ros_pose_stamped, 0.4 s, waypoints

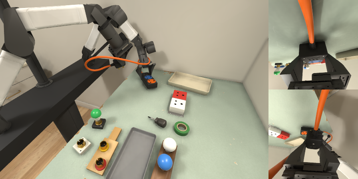R 402 129 206, 26 51 -82, -72 67 19, 43. L 498 319 18, 38 -53 -76, 83 56 2, 66. Camera 659 -426 466, -26 77 -59, 95 29 -3
right_pose: {position: {x: 0.4018, y: 0.1287, z: 0.2065}, orientation: {x: -0.357, y: 0.885, z: 0.196, w: 0.225}}
right_gripper: {position: 0.0428}
left_pose: {position: {x: 0.4983, y: 0.3186, z: 0.0181}, orientation: {x: 0.442, y: 0.828, z: -0.153, w: 0.310}}
left_gripper: {position: 0.0664}

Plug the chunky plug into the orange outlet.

right_pose: {position: {x: 0.4018, y: 0.1288, z: 0.2066}, orientation: {x: -0.357, y: 0.885, z: 0.196, w: 0.224}}
right_gripper: {position: 0.0327}
left_pose: {position: {x: 0.4987, y: 0.3188, z: 0.0178}, orientation: {x: 0.440, y: 0.813, z: -0.171, w: 0.340}}
left_gripper: {position: 0.0658}
